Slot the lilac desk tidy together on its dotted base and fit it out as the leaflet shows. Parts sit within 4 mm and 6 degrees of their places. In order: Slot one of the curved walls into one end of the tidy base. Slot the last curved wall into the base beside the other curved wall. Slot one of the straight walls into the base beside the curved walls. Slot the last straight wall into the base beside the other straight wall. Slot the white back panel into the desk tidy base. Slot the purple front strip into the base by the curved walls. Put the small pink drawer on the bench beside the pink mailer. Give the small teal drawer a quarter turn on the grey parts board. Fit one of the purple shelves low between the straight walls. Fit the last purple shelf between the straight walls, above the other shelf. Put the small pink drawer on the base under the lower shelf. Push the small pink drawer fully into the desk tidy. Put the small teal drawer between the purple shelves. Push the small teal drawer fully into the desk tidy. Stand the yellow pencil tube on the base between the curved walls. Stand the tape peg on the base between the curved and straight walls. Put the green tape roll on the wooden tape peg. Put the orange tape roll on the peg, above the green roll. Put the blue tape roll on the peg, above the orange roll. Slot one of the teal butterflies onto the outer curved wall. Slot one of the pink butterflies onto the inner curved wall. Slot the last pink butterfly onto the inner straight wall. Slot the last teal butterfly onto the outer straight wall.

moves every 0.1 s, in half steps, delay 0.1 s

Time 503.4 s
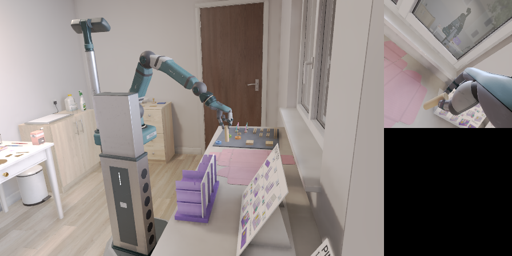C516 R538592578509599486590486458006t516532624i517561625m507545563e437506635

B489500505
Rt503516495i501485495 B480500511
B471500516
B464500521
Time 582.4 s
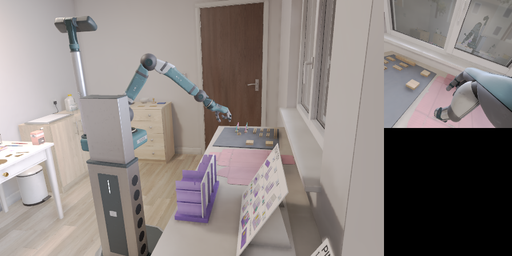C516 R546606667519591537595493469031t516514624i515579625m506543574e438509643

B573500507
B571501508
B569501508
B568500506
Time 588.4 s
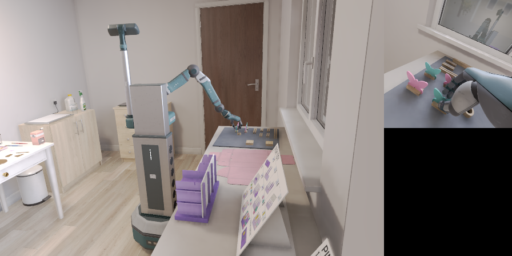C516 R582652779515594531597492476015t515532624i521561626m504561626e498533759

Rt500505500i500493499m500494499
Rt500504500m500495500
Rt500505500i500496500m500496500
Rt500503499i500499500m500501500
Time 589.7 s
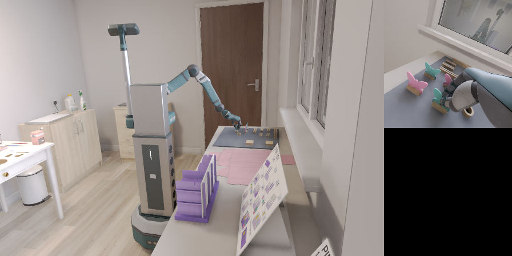C516 R582651779515594531597492476000t515539624i520553625m504552625e497532759

R490422500
R486408500
R483398500500500503500
R481394499
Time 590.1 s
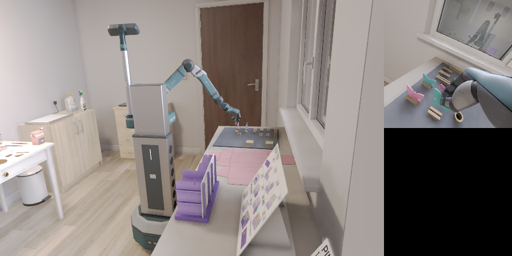C516 R580634779516594531597492476000t515539624i520552625m504553625e487521758

R481394499
R481396499
R483400500
R486416502
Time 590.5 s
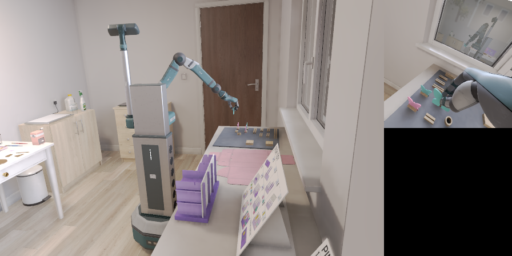C516 R576614778515594532597493476000t515539624i520552625m504553625e472509755

R489438502
R494468501
R500490500
hold
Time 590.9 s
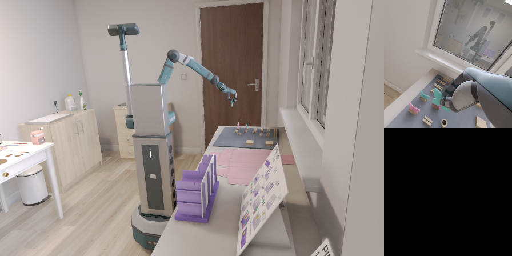C516 R573597778515594532597493476000t515539624i520552625m504553625e463504754

hold
hold
hold
B499500500
B495500500
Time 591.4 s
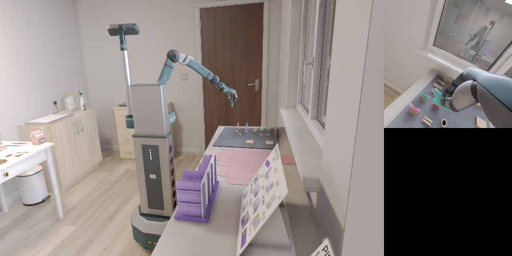C516 R573597779514594532597493476000t515539624i520552625m504553625e463504754

B490500500
B485500500
B480500500
B475500500
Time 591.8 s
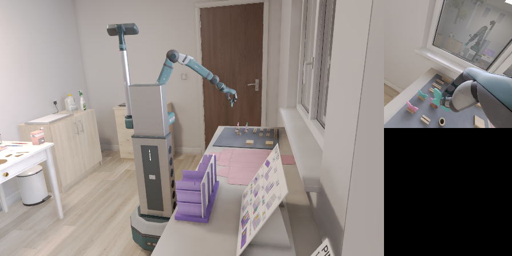C516 R572597775514594532597493476000t515539624i520552625m504553625e462504750

B470500500
B465500499
B460500499
B455500499
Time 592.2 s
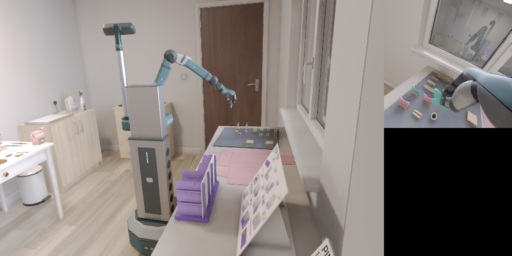C516 R570597764514594532597493476000t515539624i520552625m504553625e459504738

B452500500
B448500500
Rt500510497 B445500499
B441500499
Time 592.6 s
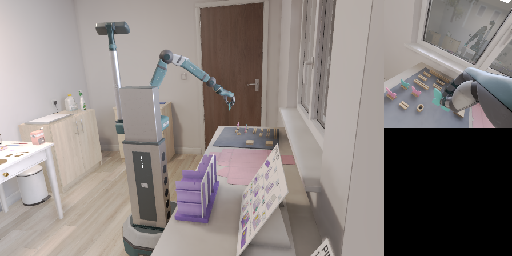C516 R564597742514594531597493476000t515539624i520552625m504553625e453504718

B438500499
B435500499
B433500499
B432500500
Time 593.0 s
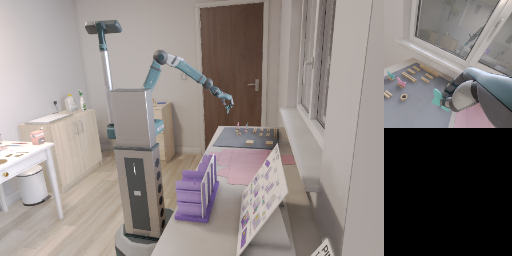C516 R557597715515594531597493475000t514539624i520552625m504553625e446504691

B430500500
B428500499
B427500499
B426500499
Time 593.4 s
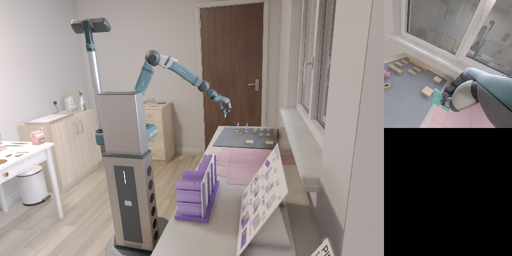C516 R548597685515594532597493475000t514539624i520552625m504553625e438504661

B427500499
B427500499
B427500499
B428500499
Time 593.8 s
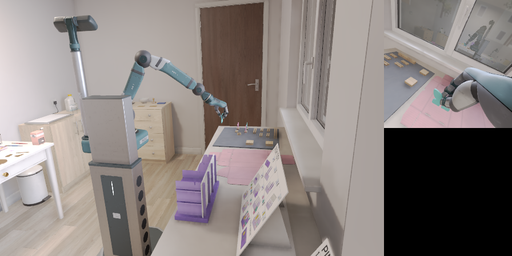C516 R540597653515594531597493475000t514539624i520552625m504553625e429504630

B428500499
B431500499
B433500500
B436500500
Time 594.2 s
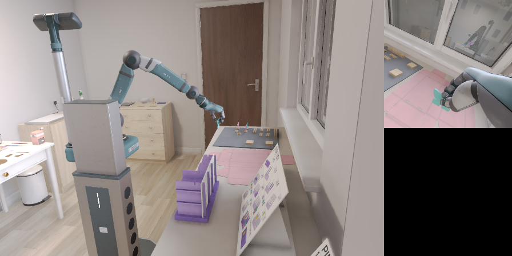C516 R532597626515594531597493475000t514539624i520552625m504553625e421504599

R500500503 B438500499
B441500499
B444500499
B448500500
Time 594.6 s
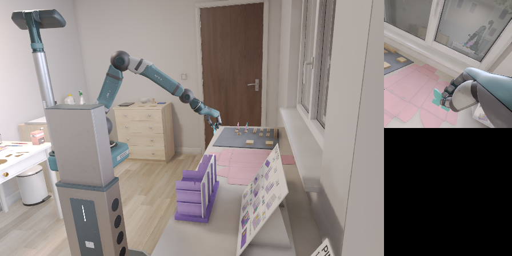C516 R525597599515594531597493475000t514539624i520552625m504553625e413504573

B452500500
B456500499
B460500499
B464500500
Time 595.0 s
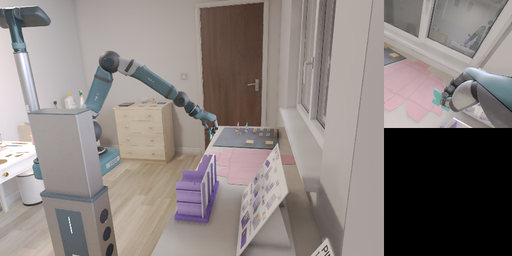C516 R519597577515594532596493475000t514539624i520552625m504553625e407504552

B470500500
B475500500
B479500500
B484500500
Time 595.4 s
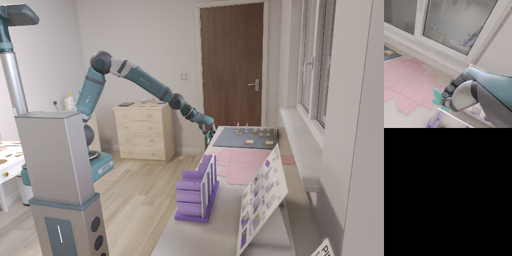C516 R514597562515594531596493475000t514539624i520552625m504553625e404504539

B490500500
B495500500
hold
hold
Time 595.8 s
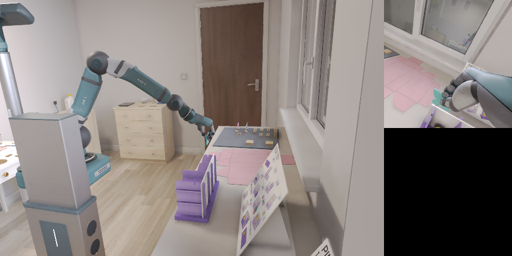C516 R513597557515594531596493474000t514539624i520552625m504553625e402504534

R500502500
R499514504
R499530509501500498500
R500542510
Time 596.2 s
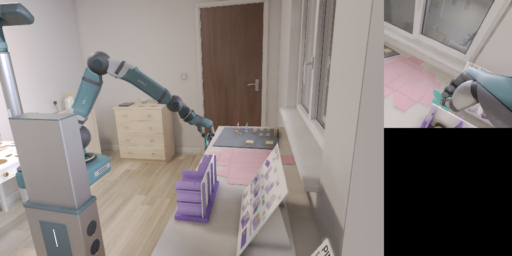C516 R513599558515594532596493475000t514539624i520552625m504553625e403505534

R501550508
R501546506500500500500
R499536504
R499518502
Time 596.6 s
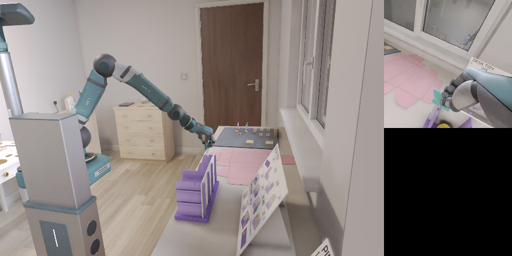C516 R513609559515593532597493475000t514539624i520552625m504553625e408507536

hold
hold
R500500500
R500504500
R500508500501500498500
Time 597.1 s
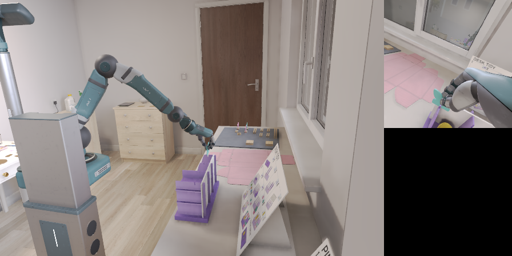C516 R513611559515593532597493475000t514539624i520552625m504553625e410508536

R500510500
R498512499
R498512499
R500512500
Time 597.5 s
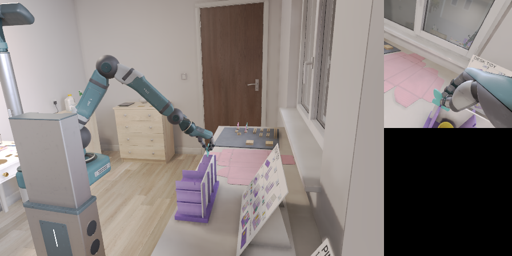C516 R513613559516593533596492475000t514539624i520552625m504553625e411509536

R500512500
R500512500
R500510500
R500510500
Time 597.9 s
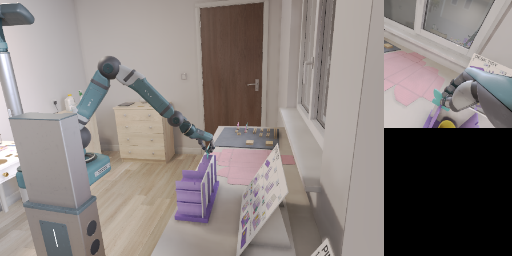C516 R513616559516593533596492475000t514539624i520552625m504553625e412510536

R500512500
R500510500499500502500
R500506500
hold
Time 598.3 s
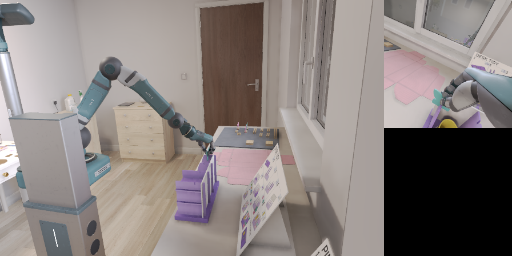C516 R513618559515593532597493475000t514539624i520552625m504553625e414511536

hold
hold
Rt502509497i500493497
Rt501504499i500497499m500498499
Rt500499500i500501500m500501500
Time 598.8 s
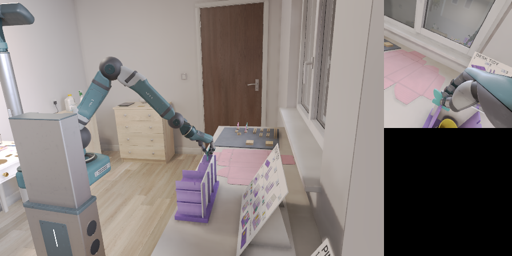C516 R513618559515593532597493475000t514539624i520552625m504553625e414511536

Rt500498500i500503500m500503500
Rt500496500i500504500m500505500
Rt500493500i500508500m500508500
Rt500495500
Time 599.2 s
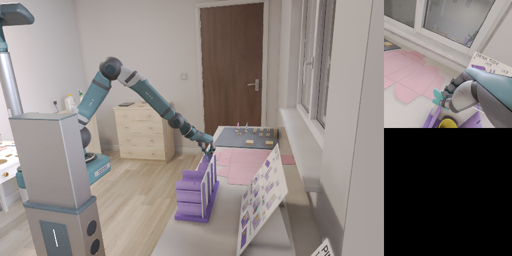C516 R513618559515593532597493475004t515536624i521555625m504556625e414511536

hold
hold
hold
hold
R500488500
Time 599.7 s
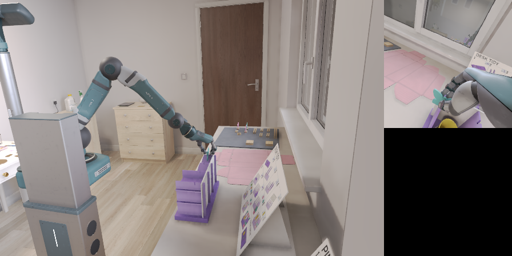C516 R513618559515593532597493475015t515532624i521562625m504562625e414511536

R500472500
R500462500
R500460500
R500472500
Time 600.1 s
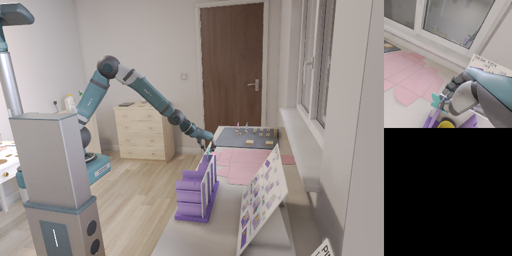C516 R513613559515593532597493475015t515531624i521562625m504562625e411509536

R500488500
hold
hold
R494494498503504500500t500499500i500501500m500501500
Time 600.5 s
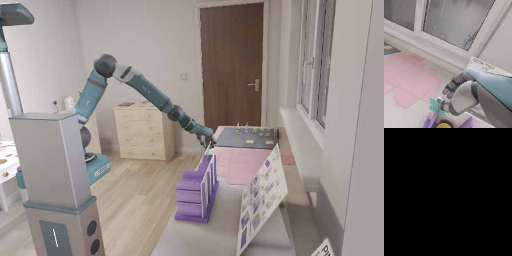C516 R513609559515593532597493475015t515531624i521562625m504562625e409508536

R487488494507508497500
R484486491508508499500
R486486492508508499500
R491494496
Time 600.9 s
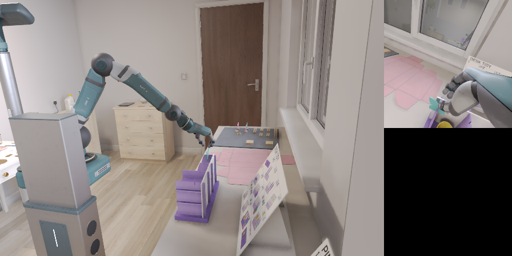C516 R511607558518592535595493470017t515531624i521563625m504563625e406506535

R497498498
hold
hold
hold
B502500500
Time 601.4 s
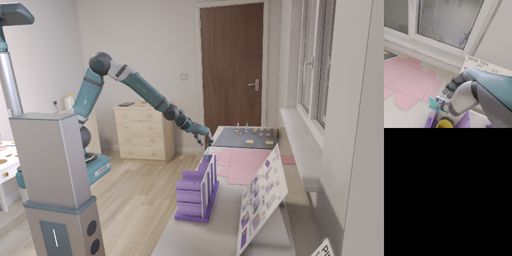C516 R510606558519591537595493468017t515531624i521563625m504563625e404505535

B506500500
B512500500
B517500500
B522500500
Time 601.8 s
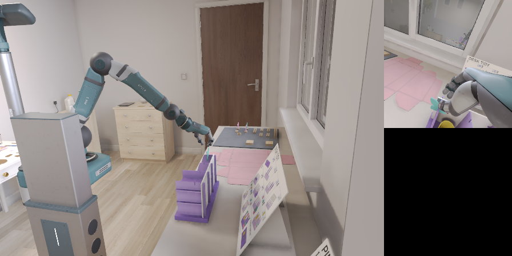C516 R510606560519591537595493468017t515531624i521563625m504563625e405505537

B526500500
B530500500
B534500501
B539500501
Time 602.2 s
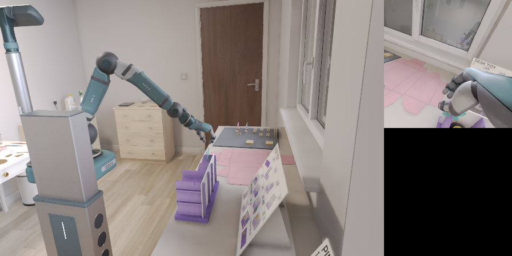C516 R513606571519591537595493468017t515531624i521563625m504563625e408505548

B544500500
B548500500
B551500501
B553500501
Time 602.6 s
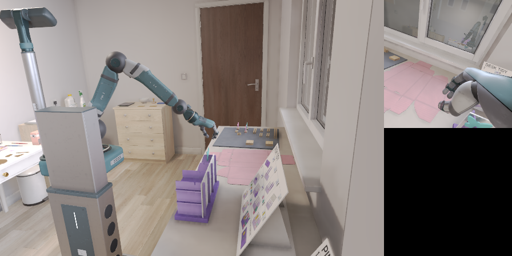C516 R519606589519591537595493468017t515531624i521563625m504563625e413505566

B557500500
B561500500
B563500501
B566500501
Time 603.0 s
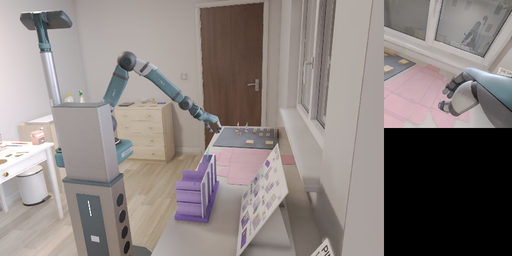C516 R525606613519591537595493468017t515531624i521563625m504563625e420505590

B567500501
B570500501
B571500501
B572500500
